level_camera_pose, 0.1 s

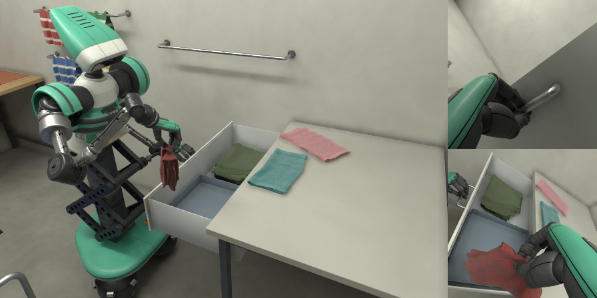R -218 576 1025, -1 100 1, 71 0 70, 1, tips 17 43 123, 19 61 126, 5 57 125, -12 53 122, -27 54 109. L -192 872 1395, 74 54 -40, -48 84 25, 0, tips 14 -44 122, 20 -52 125, 3 -47 122, -13 -50 122, -29 -59 110. Base. Camera 976, -2 50 87, 100 4 0
R445644506499600501571500570001t500500500i500500500m500500500r500500500l500500500 L452718599574554460452584525000t500500500i500500500m500500500r500500500l500500500 B500500500

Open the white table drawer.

R445644506499600500571500570000t505536477i501474489m500489495 L449717600574554460452584524000t507462476i499522488m502505497r501506497l501504499
